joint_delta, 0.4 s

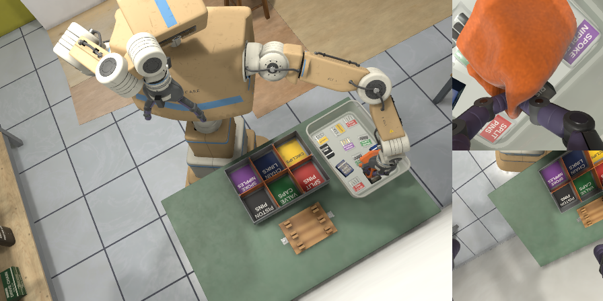R joints 154 -18 -124 51 68 108 -146, 254 44 618, 9 0 -100, 0 100 0, 126, tips 0 -74 146, 0 74 147. L joints 33 82 -80 64 -44 12 -25, 183 672 45, 0 0 -100, 20 98 0, 2, tips 0 -2 145, 0 -21 146. Torso joints 644. Base. Camera 658 331 1440, -36 -16 -92, -10 99 -13

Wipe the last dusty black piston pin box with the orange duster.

R500500500500499500500500 L529461500407466526448498t500474480i500542476 B500500500
